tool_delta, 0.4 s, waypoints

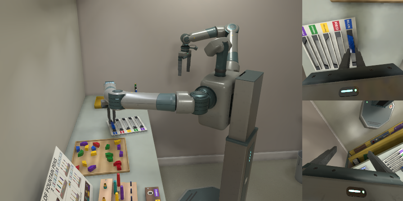R 259 583 2022, 0 100 0, -56 0 -83, 128. L -269 839 1665, 0 100 0, -95 0 -31, 19. Base. Camera 886, 0 38 93, 100 0 0

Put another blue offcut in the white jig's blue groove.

R500500500500500500500 L502499512500500501481 B500500500
